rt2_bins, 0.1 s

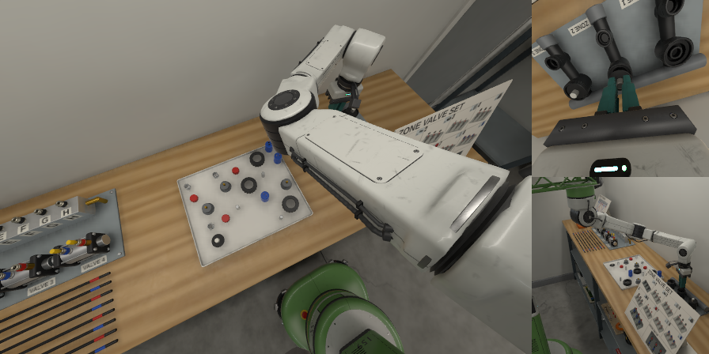R 791 -276 104, 0 0 -100, 27 96 0, 13. Base. Head -28 68. Camera 493 168 629, 33 -18 -93, -47 -88 0

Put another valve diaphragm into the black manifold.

0 128 128 125 128 128 128 255 128 128 128 128 128
